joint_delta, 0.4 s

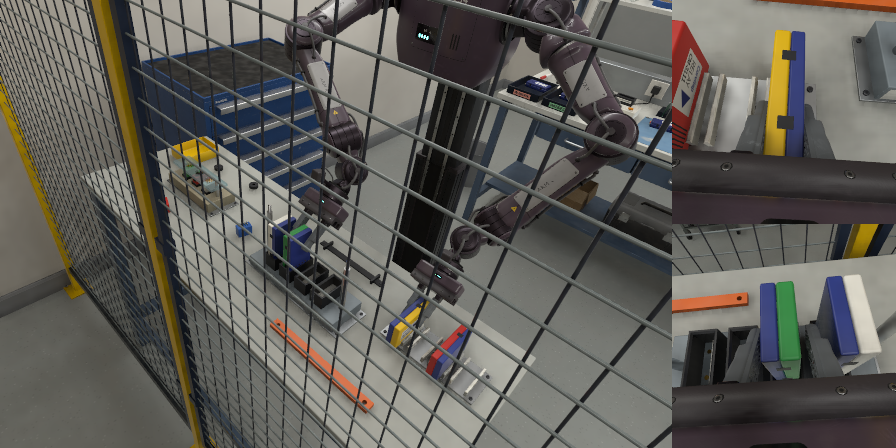R joints 70 10 -114 73 -28 -56 -40, 614 -9 968, 76 -6 -64, -9 -100 0, 40. L joints 40 53 -97 82 17 -25 -98, 550 285 884, 76 -7 -64, -9 -100 0, 28. Torso joints 929. Base. Camera 1207 508 1651, -64 -45 -62, -63 77 9

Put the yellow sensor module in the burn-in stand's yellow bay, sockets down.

R500501500502500499500500 L526563518598462465496488 B500500500
